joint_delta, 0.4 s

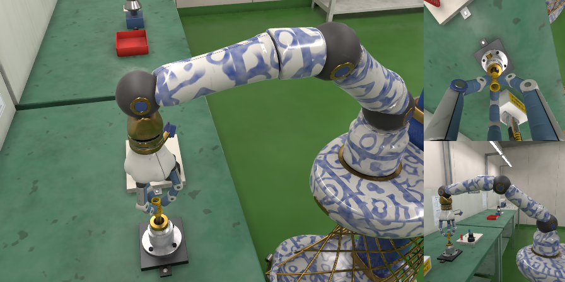R joints -16 45 -31 62 21 79 -118, 636 3 992, 0 0 -100, -30 96 0, 14, tips 0 -14 146, 13 7 146, -13 8 145. Torso joints 498. Camera 728 509 1559, -30 -71 -63, -92 40 -1

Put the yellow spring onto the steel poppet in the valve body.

R498507507532501462495486t500508496i488494493m512494493
